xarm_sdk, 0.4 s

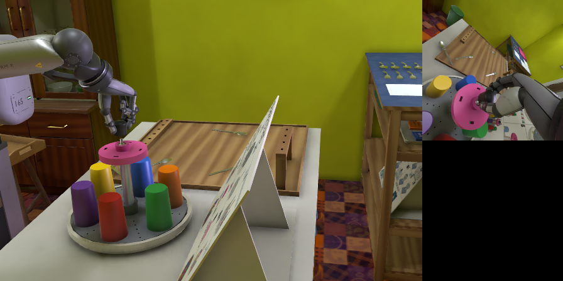R 492 -207 1022, 0 1 -100, 38 92 1, 20, tips 14 23 104, 20 56 105, 6 55 105, -9 36 47. Base. Camera 897 -1037 1336, -23 90 -37, 97 23 -4
arm.set_servo_cartesian([492.1, -206.8, 1021.9, 179.7, -0.2, 157.6])
arm.set_gripper_position(215)
arm.move_thumb(13.6, 22.6, 104.5)
arm.move_index(20.3, 55.8, 105.2)
arm.move_middle(5.6, 55.4, 104.9)
arm.move_ring(-8.8, 36.0, 46.6)
base.move(0.0, 0.0, 0.0)

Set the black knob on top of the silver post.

arm.set_servo_cartesian([491.7, -209.0, 1019.8, 179.7, 0.0, 158.5])
arm.set_gripper_position(62)
arm.move_thumb(15.1, 39.6, 99.4)
arm.move_index(18.7, 47.1, 102.9)
arm.move_middle(5.2, 47.0, 101.5)
arm.move_ring(-8.7, 35.7, 47.3)
base.move(0.1, 0.2, 0.0)
